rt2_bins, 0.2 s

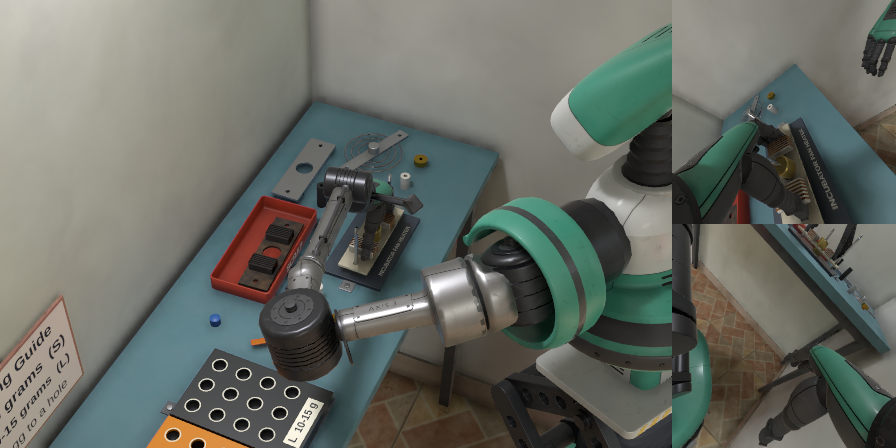R 262 -200 693, 0 0 -100, 70 71 0, 96, tips 15 -12 123, 21 106 124, 4 106 125, -12 107 122, -28 104 102. L 465 141 842, 0 -1 -100, -57 82 -1, 96, tips 15 11 123, 21 -104 125, 3 -105 125, -13 -105 122, -28 -97 106. Base. Camera -554 938 2123, 59 -41 -70, -57 -82 0

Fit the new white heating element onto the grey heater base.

0 128 128 128 128 128 128 0 128 128 128 128 128 128 128 128 128 128 128 128 128 128 128 128 127 119 128 128 128 22 128 157 127 129 113 126 128 117 128 127 123 127 128 128 128 128 128 128
